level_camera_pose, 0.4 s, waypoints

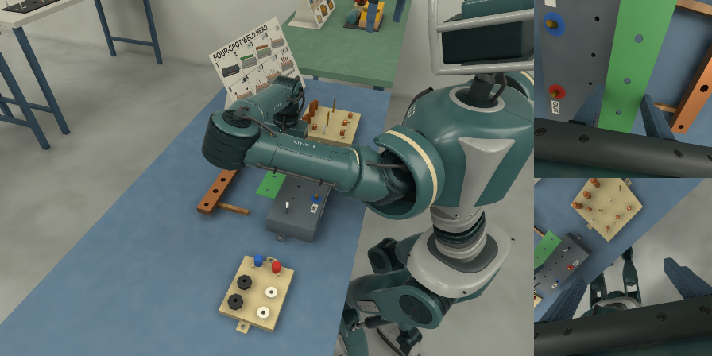R 320 345 1010, 0 100 0, 78 0 63, 110. L 44 626 766, 0 100 0, -94 0 35, 51. Base. Camera 736, 0 68 74, 100 1 0
R580586503500600500578500563110 L511656441500600500406500535051 B500500500

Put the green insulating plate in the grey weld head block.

L515656441500600500407500536042
